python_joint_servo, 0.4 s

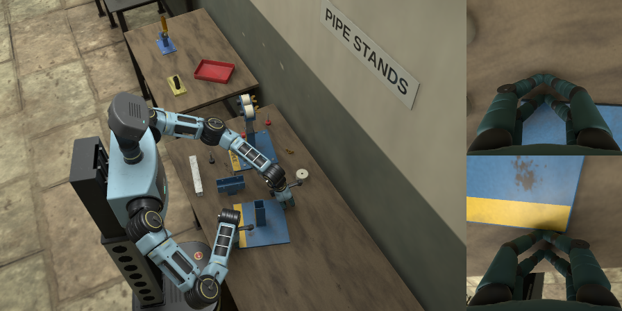R joints 45 48 -78 120 -122 81 -22, 326 -118 776, -6 11 -99, 4 -99 -11, 0, tips 18 -7 131, 19 4 129, -19 6 130, -19 -6 130. L joints 66 5 -85 54 -123 67 -35, 593 18 781, 27 -3 -96, 3 -100 4, 0, tips 19 5 131, 19 -8 131, -19 -6 130, -19 7 131. Torso joints 689. Base. Camera 354 -992 2375, 2 64 -77, 99 -13 -8
right.servo_j([0.779, 0.830, -1.362, 2.099, -2.122, 1.414, -0.389])
right.gripper.move(0.000)
right.move_thumb(0.018, -0.007, 0.131)
right.move_index(0.019, 0.004, 0.129)
right.move_middle(-0.019, 0.006, 0.130)
right.move_ring(-0.019, -0.006, 0.130)
left.servo_j([1.147, 0.086, -1.480, 0.935, -2.151, 1.172, -0.603])
left.gripper.move(0.000)
left.move_thumb(0.019, 0.005, 0.131)
left.move_index(0.019, -0.008, 0.131)
left.move_middle(-0.019, -0.006, 0.130)
left.move_ring(-0.019, 0.007, 0.131)
torso.move(0.689)
base.move(0.000, 0.000, 0.000)

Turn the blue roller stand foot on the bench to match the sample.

right.servo_j([0.848, 0.899, -1.357, 2.007, -2.035, 1.413, -0.757])
right.move_thumb(0.018, 0.023, 0.110)
right.move_index(0.019, -0.031, 0.099)
right.move_middle(-0.019, -0.033, 0.097)
right.move_ring(-0.019, 0.033, 0.097)
left.servo_j([1.130, 0.134, -1.458, 1.011, -2.167, 1.231, -0.352])
left.move_thumb(0.019, 0.003, 0.130)
left.move_index(0.019, -0.003, 0.129)
left.move_middle(-0.019, -0.003, 0.129)
left.move_ring(-0.019, 0.003, 0.129)
